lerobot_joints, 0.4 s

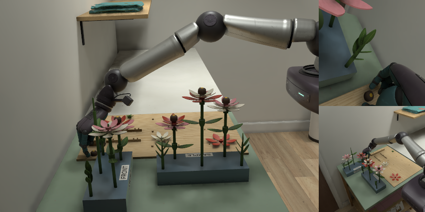R joints 14 84 32 39 -3 36 -54, 789 45 24, 0 0 -100, 77 64 0, 18, tips 15 24 124, 15 69 126, 6 43 74, -10 40 66, -22 39 60. Torso joints 711. Base. Camera 572 1075 532, 0 -94 -33, -100 1 -4
{"j1.pos": 14.0, "j2.pos": 83.6, "j3.pos": 32.5, "j4.pos": 38.7, "j5.pos": -3.3, "j6.pos": 35.9, "j7.pos": -54.2, "grip.pos": 19, "thumb_x.pos": 15.3, "thumb_y.pos": 23.6, "thumb_z.pos": 124.4, "index_x.pos": 15.1, "index_y.pos": 69.3, "index_z.pos": 125.7, "middle_x.pos": 6.5, "middle_y.pos": 43.5, "middle_z.pos": 73.9, "ring_x.pos": -9.8, "ring_y.pos": 40.0, "ring_z.pos": 65.9, "little_x.pos": -21.6, "little_y.pos": 39.1, "little_z.pos": 59.9, "t1.pos": 711.4, "forward.pos": 0.0, "left.pos": 0.0, "turn_left.pos": 0.0}

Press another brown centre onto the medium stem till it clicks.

{"j1.pos": 14.1, "j2.pos": 82.2, "j3.pos": 32.3, "j4.pos": 39.7, "j5.pos": -3.3, "j6.pos": 36.2, "j7.pos": -53.5, "grip.pos": 17, "thumb_x.pos": 15.3, "thumb_y.pos": 24.6, "thumb_z.pos": 124.4, "index_x.pos": 15.1, "index_y.pos": 68.5, "index_z.pos": 125.6, "middle_x.pos": 6.4, "middle_y.pos": 43.4, "middle_z.pos": 74.1, "ring_x.pos": -9.8, "ring_y.pos": 40.0, "ring_z.pos": 66.1, "little_x.pos": -21.4, "little_y.pos": 39.1, "little_z.pos": 60.1, "t1.pos": 711.5, "forward.pos": 0.0, "left.pos": 0.0, "turn_left.pos": 0.0}
